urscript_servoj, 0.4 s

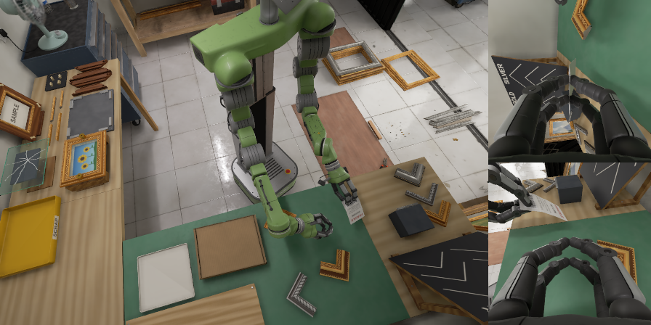R joints 20 2 61 37 87 -105 48, 638 -191 136, 43 70 -57, 85 -53 0, 0, tips 18 -6 146, 18 7 146, -18 6 146, -18 -7 146. L joints -32 -19 56 72 -9 -62 44, 618 -41 155, 87 -14 -47, -46 8 -88, 0, tips 18 5 146, 18 -6 146, -18 -6 146, -18 6 146. Torso joints 741. Base. Camera 641 -523 1162, -40 22 -89, 60 79 -8
servoj([0.3572, 0.0281, 1.0720, 0.6439, 1.5107, -1.8260, 0.8294]) # right
rq_move(255) # right
set_thumb([0.018, -0.006, 0.146]) # right
set_index([0.018, 0.007, 0.146]) # right
set_middle([-0.018, 0.006, 0.146]) # right
set_ring([-0.018, -0.007, 0.146]) # right
servoj([-0.5666, -0.3263, 0.9771, 1.2642, -0.1630, -1.0745, 0.7709]) # left
rq_move(255) # left
set_thumb([0.018, 0.005, 0.146]) # left
set_index([0.018, -0.006, 0.146]) # left
set_middle([-0.018, -0.006, 0.146]) # left
set_ring([-0.018, 0.006, 0.146]) # left
set_torso([0.741])
set_base([0.000, 0.000, 0.0000])

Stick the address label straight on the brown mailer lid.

servoj([0.3559, 0.0257, 1.0734, 0.6455, 1.5103, -1.8251, 0.8303]) # right
set_thumb([0.018, -0.004, 0.144]) # right
set_index([0.018, 0.003, 0.145]) # right
set_middle([-0.018, 0.002, 0.145]) # right
set_ring([-0.018, -0.004, 0.144]) # right
servoj([-0.5639, -0.3276, 0.9763, 1.2647, -0.1613, -1.0715, 0.7675]) # left
rq_move(254) # left
set_thumb([0.018, -0.004, 0.142]) # left
set_index([0.018, 0.008, 0.140]) # left
set_middle([-0.018, 0.007, 0.140]) # left
set_ring([-0.018, -0.004, 0.141]) # left
set_base([0.000, 0.000, 0.0001])
